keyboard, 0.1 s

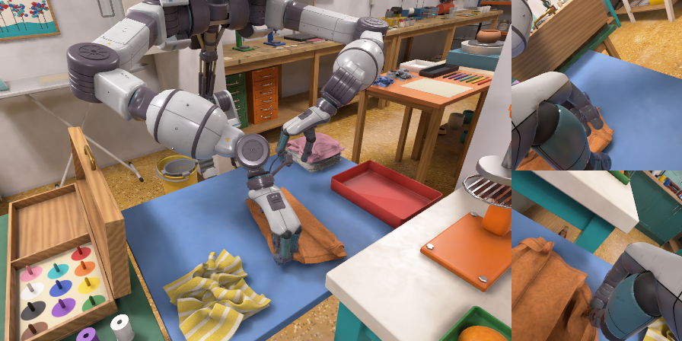R 38 565 551, -3 100 -4, 42 -2 -91, 0, tips 20 52 150, 25 69 154, 6 64 151. L 103 478 867, -6 100 -3, 96 7 27, 37, tips 21 -29 153, 30 -87 155, 6 -87 155. Base. Camera 585, -2 51 86, 100 5 0

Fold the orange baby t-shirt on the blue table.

-
